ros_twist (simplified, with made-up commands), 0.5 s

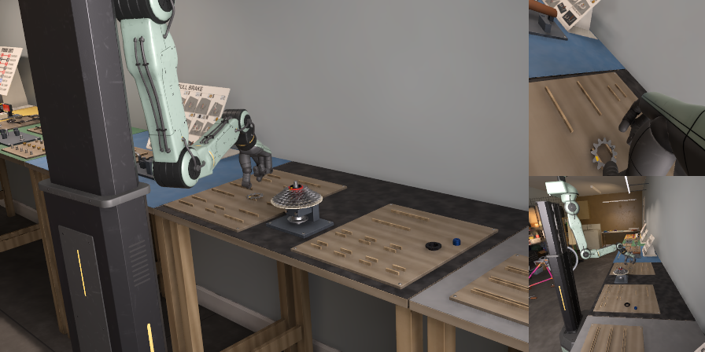R 567 177 48, 0 0 -100, 96 29 0, 35, tips 21 19 134, 21 93 136, 8 52 89, -13 49 80. Base. Camera -893 -1220 691, 70 65 -29, 66 -75 -8

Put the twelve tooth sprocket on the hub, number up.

twist: {linear: {x: 0.000, y: 0.001, z: -0.068}, angular: {x: 0.01, y: -0.01, z: 0.02}}
gripper: {position: 0.035}
thumb: {thumb_x: 0.000, thumb_y: 0.000, thumb_z: 0.000}
index: {index_x: 0.000, index_y: 0.000, index_z: 0.000}
middle: {middle_x: 0.000, middle_y: 0.000, middle_z: 0.000}
ring: {ring_x: 0.000, ring_y: 0.000, ring_z: 0.000}
cmd_vel: {linear: {x: 0.000, y: 0.000}, angular: {z: 0.000}}
